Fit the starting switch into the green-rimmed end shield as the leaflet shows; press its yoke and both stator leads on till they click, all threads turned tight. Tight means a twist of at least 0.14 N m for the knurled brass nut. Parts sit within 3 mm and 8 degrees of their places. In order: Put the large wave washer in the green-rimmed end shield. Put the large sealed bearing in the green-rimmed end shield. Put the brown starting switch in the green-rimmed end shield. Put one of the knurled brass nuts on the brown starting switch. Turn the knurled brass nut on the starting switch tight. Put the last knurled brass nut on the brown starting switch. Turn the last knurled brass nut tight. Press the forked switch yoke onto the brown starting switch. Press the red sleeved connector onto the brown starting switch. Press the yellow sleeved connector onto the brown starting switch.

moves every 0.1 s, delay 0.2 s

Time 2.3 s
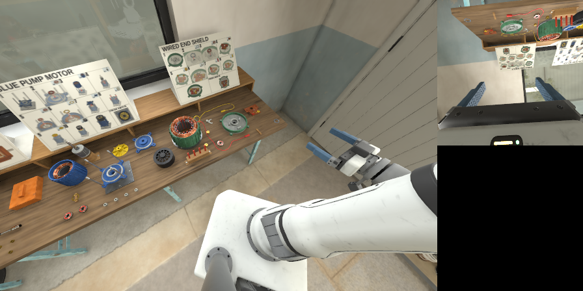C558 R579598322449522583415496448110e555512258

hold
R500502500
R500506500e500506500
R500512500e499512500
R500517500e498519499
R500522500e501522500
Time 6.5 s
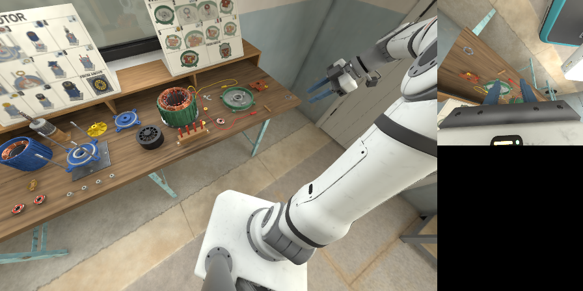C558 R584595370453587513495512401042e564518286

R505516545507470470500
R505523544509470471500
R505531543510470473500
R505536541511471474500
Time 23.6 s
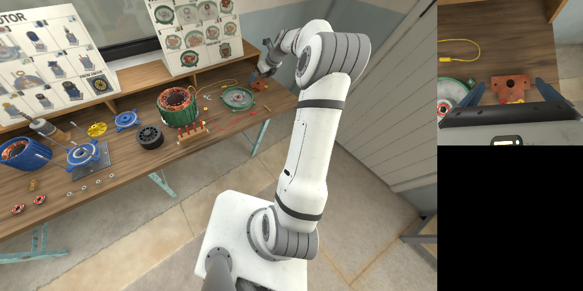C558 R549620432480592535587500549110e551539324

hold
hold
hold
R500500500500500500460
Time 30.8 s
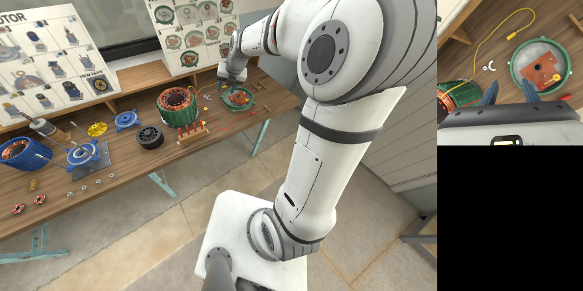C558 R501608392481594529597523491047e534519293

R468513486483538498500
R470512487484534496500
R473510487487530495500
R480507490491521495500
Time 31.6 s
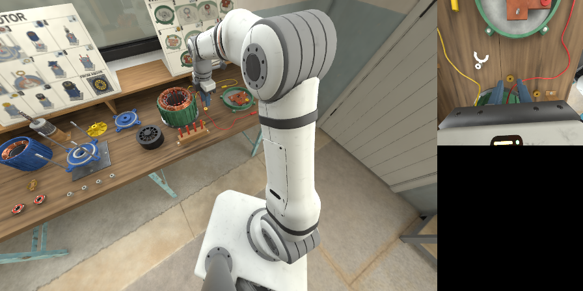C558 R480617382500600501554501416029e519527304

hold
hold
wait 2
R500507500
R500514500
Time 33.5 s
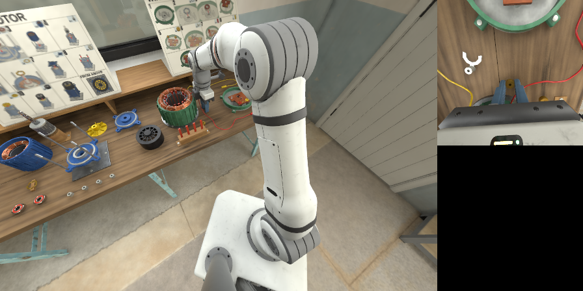C558 R480627382500600500552500415019e517530308

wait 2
R501495500501498500500
R503489501502496501500
R507481503505489501500
R511477505509481501500
R516476507512471500500
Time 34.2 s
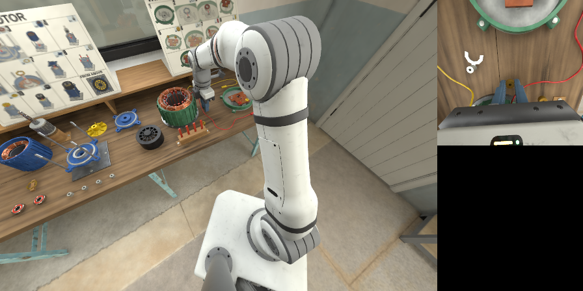C558 R480625383500600501555501416019e518529306

R520478509514465499500
R522482510514461497500
R522485510514459495500
R523489510512459492500
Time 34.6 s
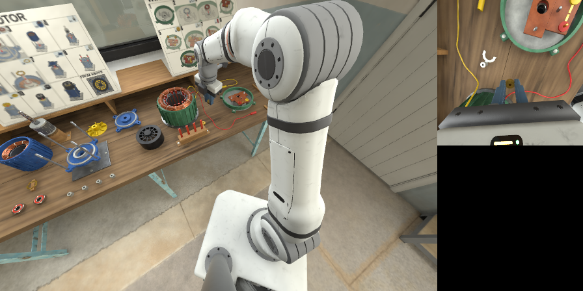C558 R486617385496599516580512442019e524523299

R523493511510459490500
R523496511509459489500
R523497511507458488500
R522498510505458487500
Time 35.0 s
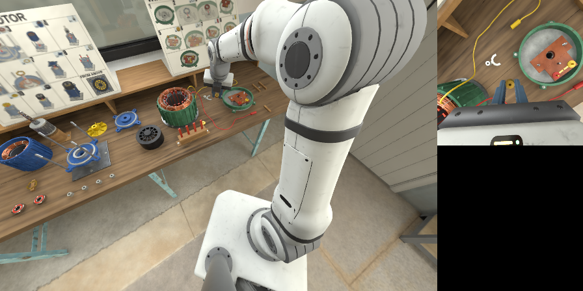C558 R495612390492595529599510497019e529520293

R522499510503459486500
R523500510501459486500
R523500511500459486500
R524501511497458486500
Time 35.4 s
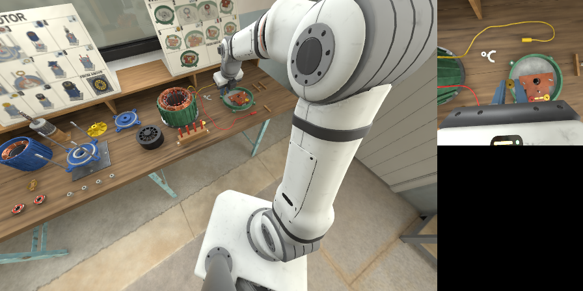C558 R504611394490594532585491552019e532520294

R524502511495458486500
R525503511492459488500
R526504512490460489500
R526505512489462491500
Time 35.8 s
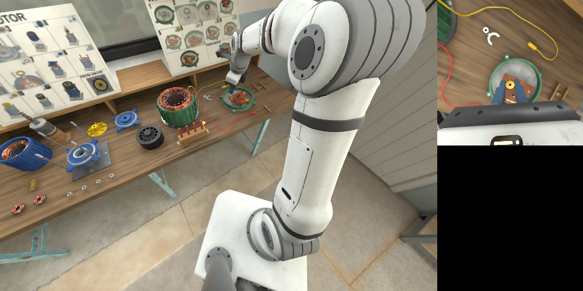C558 R513612398492597524540481590019e534522300

R524506511489467493500
R519505508490476495500
R513503505493484496500
R506501502496492498500
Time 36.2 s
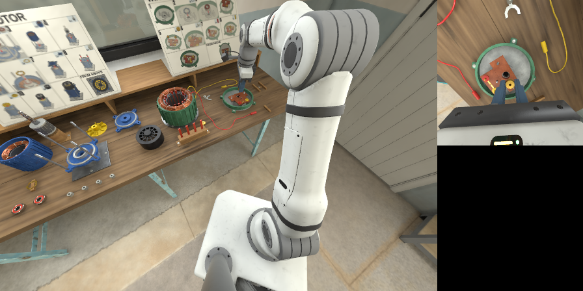C558 R523613403497600507488493599019e536529312

R502500500499497499500
hold
hold
hold
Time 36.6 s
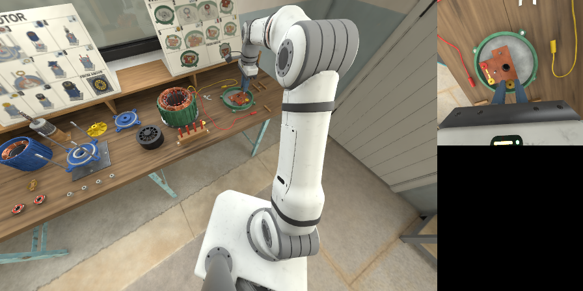C558 R527614405500600499473501596019e537532316

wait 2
R501500501
R502502501
R503503501
R503504501
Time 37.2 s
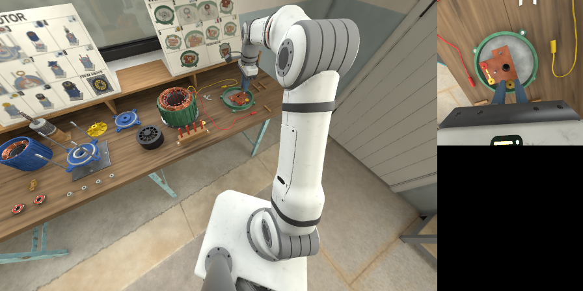C558 R527614405500600500473500596019e537532316

R503504502
R502505501
R501506500
R500506500
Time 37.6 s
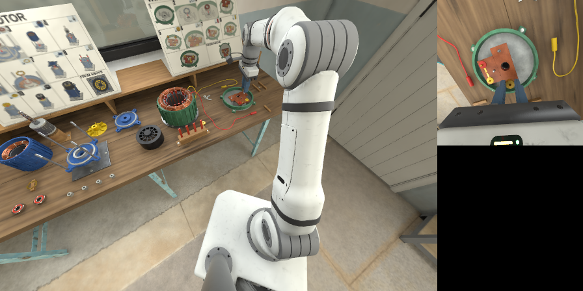C558 R528616405500600500473500596019e537533317

R500506500
R500505500
R500503500
hold
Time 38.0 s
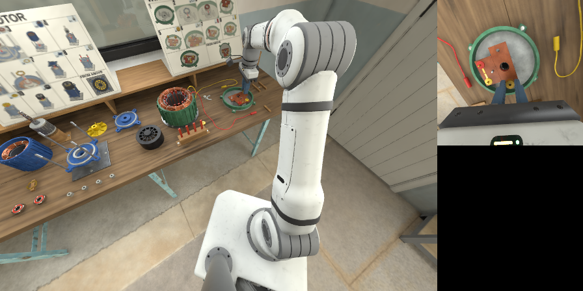C558 R528618405500600500473501596018e537533318

hold
R500502500500521500500
R500502500500543500500
R500502500500555500500
R500502500500556500500
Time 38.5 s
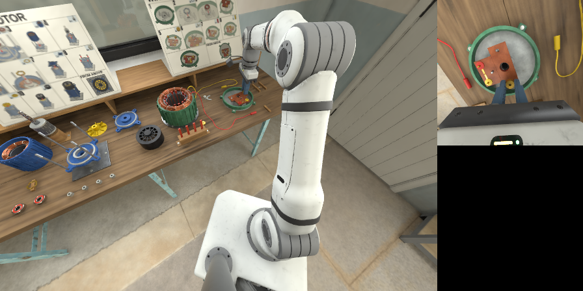C558 R528619405500600500481500598018e537533318

R500502501500556500500
R500502501501557500500
R500502501501557499500
R500502501500557499500
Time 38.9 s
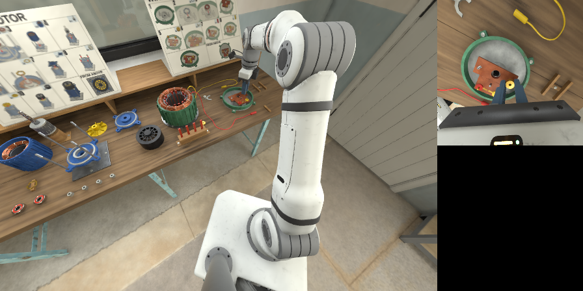C558 R528619405500600499554501584018e537534318

R500502501500557500500
R501502501501557500500
R501502501501556500500
R501502501500556499500
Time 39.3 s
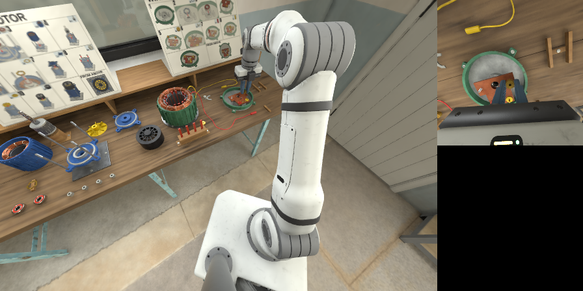C558 R528619405500600499598500521018e537534318

R501502501500557499500
R501501501500557499500
R501501501501557500500
R501501501501557499500
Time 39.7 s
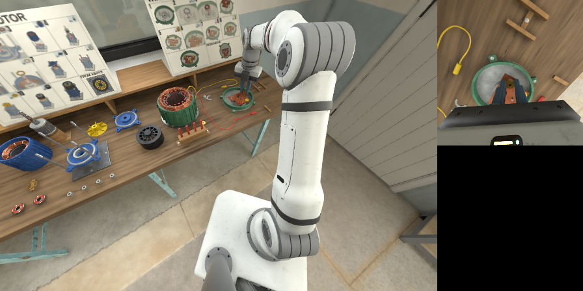C558 R528619405500600499585500447018e537534318

R501501501500557499500
R501501501500557499500
R501501501500557499500
R501501500501556499500
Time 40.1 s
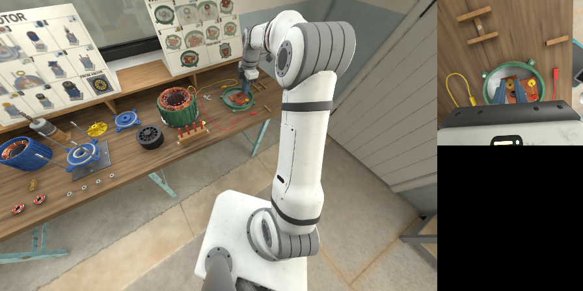C558 R528619405500600499523500403018e537534318

R501501500501556499500
R501501500500557499500
R501501500500557500500
R501501500500553500510
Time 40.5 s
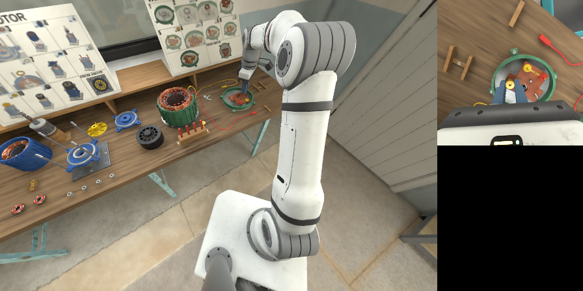C558 R528619405500600500449500414018e537533318

R501501500500535499507
hold
hold
R500499500500496500500
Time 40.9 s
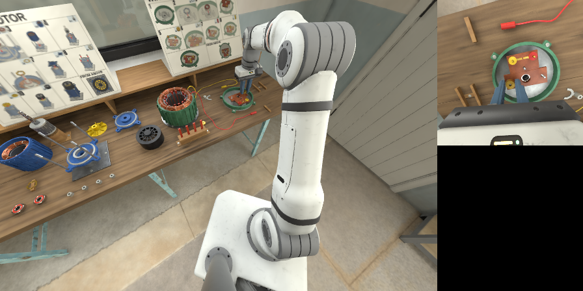C558 R528619405500600499406500466026e537534318

R500500500500477501500
R500500500500455501500
R500500500500443500500
R500499500500440500500
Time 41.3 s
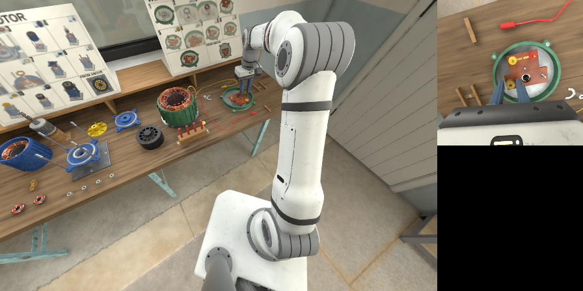C558 R528619406500600499409500458025e537534318

R500499499500440500500
R500499499500440501500
R500500500500440501500
R500500500499440500500
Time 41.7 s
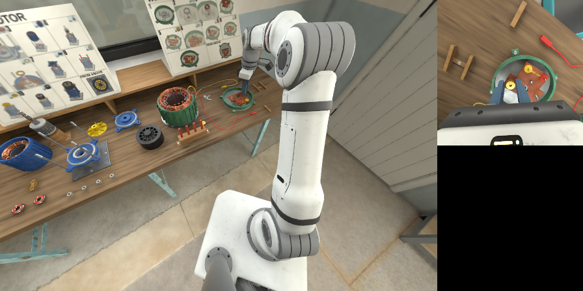C558 R528619405500600500468500405025e537533318

R500500500499440500500
R499500500500440500500
R500500500500440501500
R500499500500440500500
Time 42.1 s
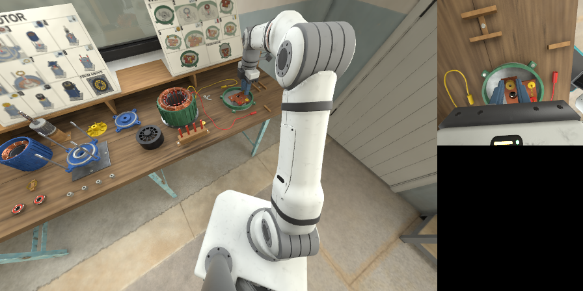C558 R528619405500600499549499413025e537534318

R500499500500440500500
R500500500500439500500
R500500499499439500500
R500500500499440500500
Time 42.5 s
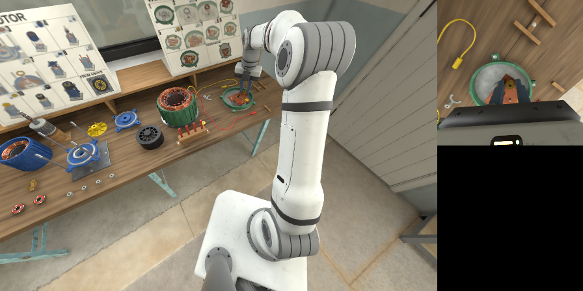C558 R528619406500600500597500477025e537533318

R500500500500440500500
R500500500500440501500
R500499499500440501500
R500499500500440500500
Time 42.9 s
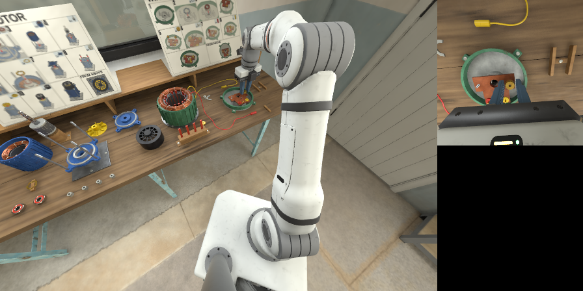C558 R528619405500600500582500557025e537534318

R500500500500440500500
R500500500500440500500
R500500500500440500500
R500499499500440500500
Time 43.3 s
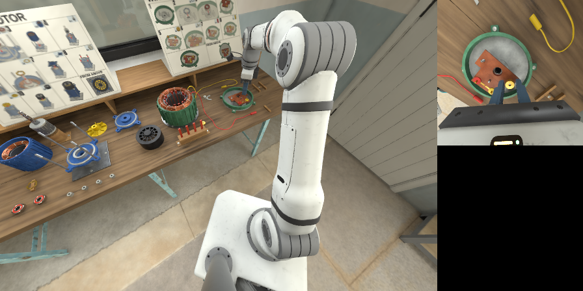C558 R528619405500600500513500599025e537533318

R500499499500440500500
R500500500499440500500
R500500500500440500500
R500500500500443501500
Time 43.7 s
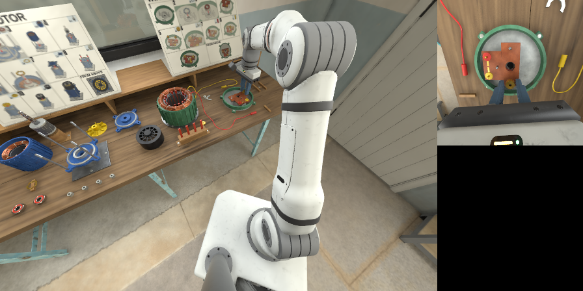C558 R528619405500600500435500576025e537533318

R500499500500463501500
R500500500500485500500
hold
R500499499500500500475
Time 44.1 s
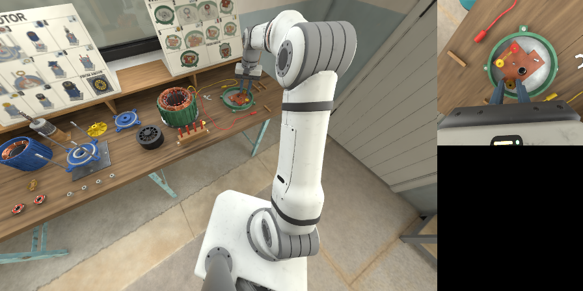C558 R528619405500600500401500514025e537533318

R500499500
hold
hold
hold
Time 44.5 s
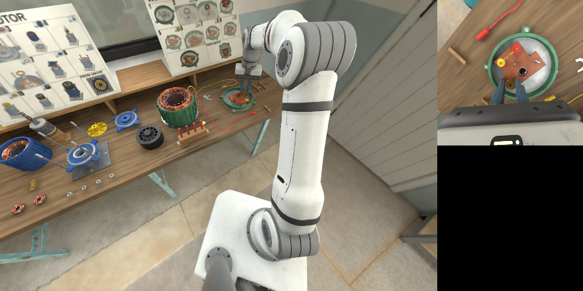C558 R528619405500600500401500512020e537533318

hold
R500500500500523500500
R500500500500546500500
R500500500500559499500
R500500500500560499500
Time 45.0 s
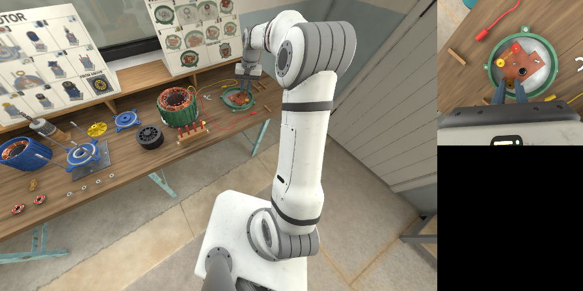C558 R528619405500600500402500521019e537533318

R500500500500560499500
R500500500500560500500
R500500500500560499500
R500500500500560499500
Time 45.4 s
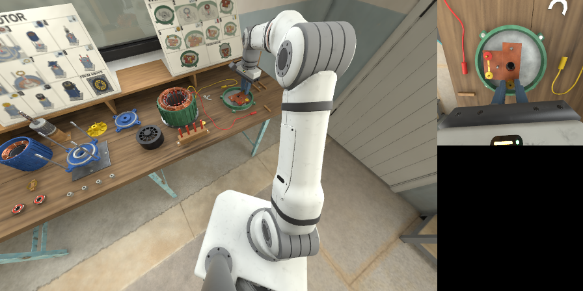C558 R528619405500600500449500586019e537533318

R500500500500560499500
R500500500500561500500
R500500500501561500500
R500500500501560500500
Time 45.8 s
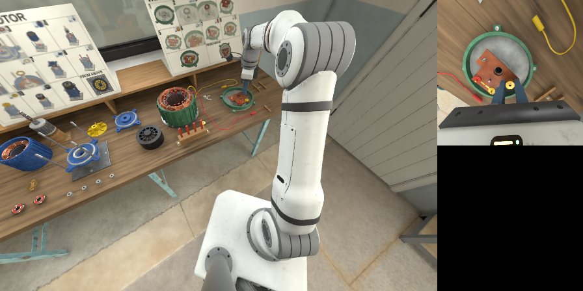C558 R528619405500600499529500596019e537534318

R500500500500560499500
R500500500500560500500
R500500500500560500500
R500500500501560500500
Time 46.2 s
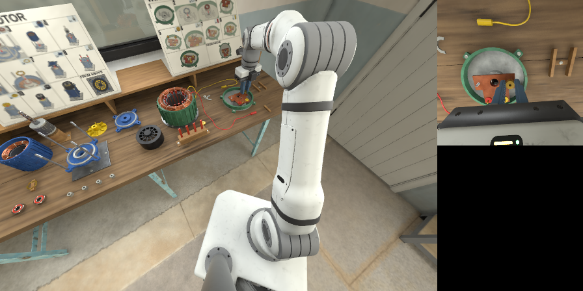C558 R528619405500600500591500542019e537533318

R500500500500560499500
R500500500500560499500
R500500500500561500500
R500500500501561500500
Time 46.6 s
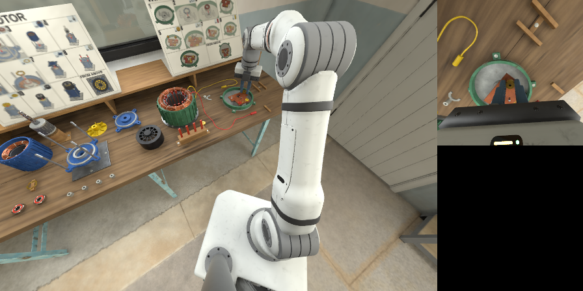C558 R528619405500600500592500461019e537533318

R500500500500560500500
R500500500500560499500
R500500500500560499500
R500500500500560499500
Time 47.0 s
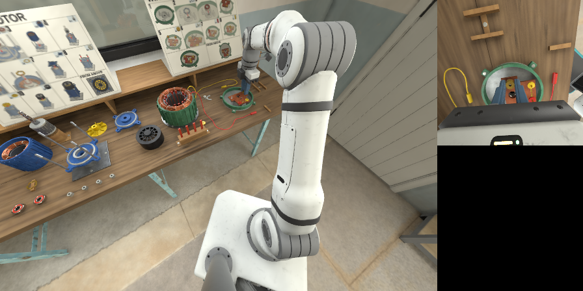C558 R528619405500600500533500406019e537533318

R500500500501560500500
R500500500501560500500
R500500500501560500500
R500500500500557500510
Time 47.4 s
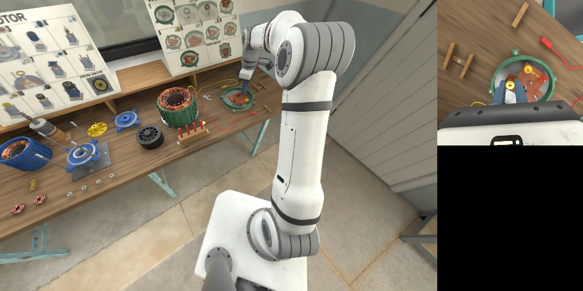C558 R528619405500600499452499412019e537534318

R500500500500538500507
hold
hold
R500499500500496499500
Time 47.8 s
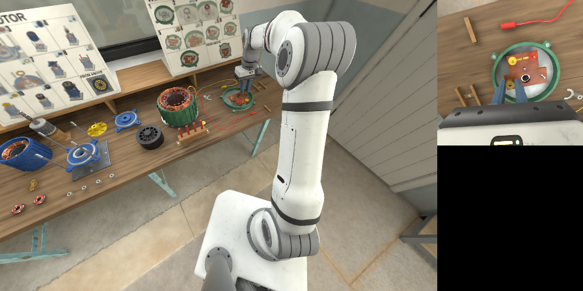C558 R528619405500600500406499466024e537533318

R500500500500477500500
R500500500500455500500
R500500500500442500500
R500499500500440500500
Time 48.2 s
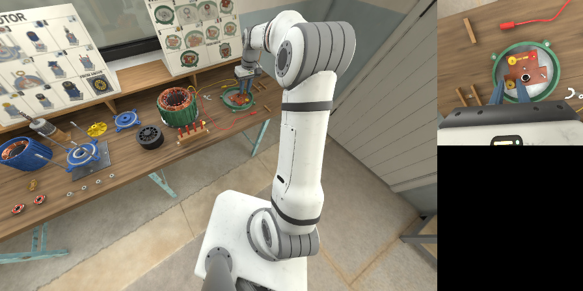C558 R528619405500600500409500458026e537533318

R500500500499440501500
R501500500499440501500
R500500500500440500500
R500499499500440500500
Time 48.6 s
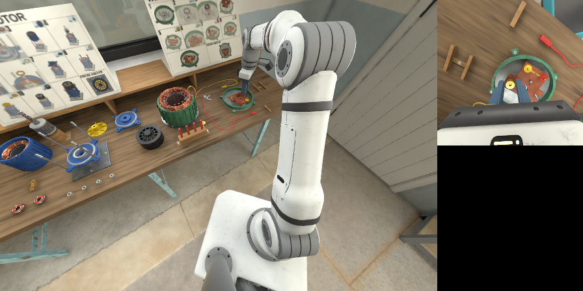C558 R528619405500600500468500405026e537534318

R499499499500440500500
R500500500499440501500
R500500500500440501500
R500500500500440500500
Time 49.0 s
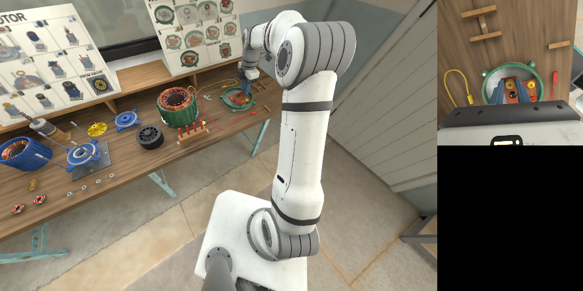C558 R528619405500600500549500413026e537533318

R500500500500440500500
R500500500500440500500
R501500500499440500500
R500499500500440500500
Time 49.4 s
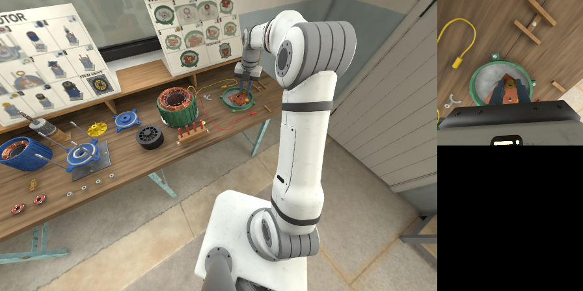C558 R528619405500600500597500477026e537533318

R499500500500439500500
R500500500500439500500
R500500500499440500500
R500500500499440500500
